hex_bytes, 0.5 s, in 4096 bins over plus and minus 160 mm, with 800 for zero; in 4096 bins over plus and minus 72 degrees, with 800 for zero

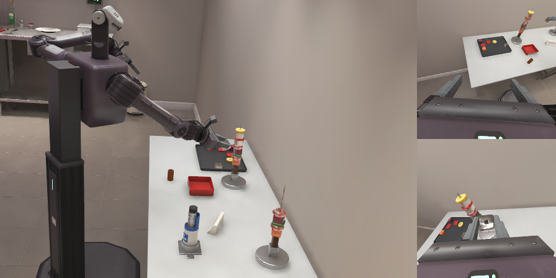R 136 686 1720, 76 40 52, 42 31 -85, 33. L -348 576 2312, 73 67 -15, -21 0 -98, 110. Base. Camera 950, 4 37 93, 100 -10 0

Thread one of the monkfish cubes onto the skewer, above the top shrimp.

A3DD4259C7177D386CB688008047FD800800800000800800800
